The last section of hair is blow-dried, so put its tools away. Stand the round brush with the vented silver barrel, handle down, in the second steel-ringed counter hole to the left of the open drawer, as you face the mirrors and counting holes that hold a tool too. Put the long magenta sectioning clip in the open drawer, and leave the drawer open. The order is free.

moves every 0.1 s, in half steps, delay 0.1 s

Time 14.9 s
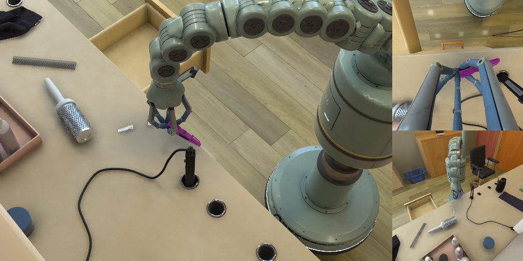C559 R488816450500600500473499404007t500497691i518494692m512517691r497504691l492497692e535715457

R474500603499532509500
R475504609499538509500
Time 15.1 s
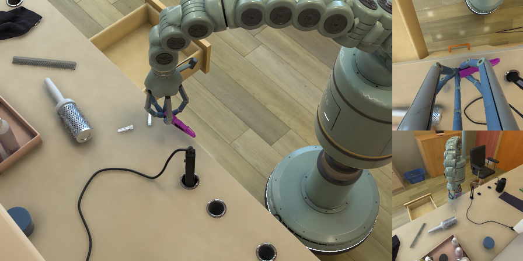C559 R485816459497600500465499406007t500497691i518494692m512517691r497504691l492497692e534714463

R474508610499538509500
R471512611499538512500e500524558
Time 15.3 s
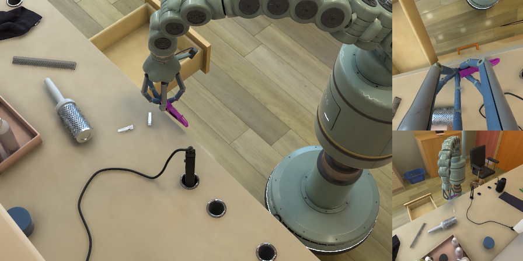C559 R482816471494600499452496412007t500497691i518494692m512517691r497504691l492497692e534715471

R472516609499538512500
R472520606501538510500
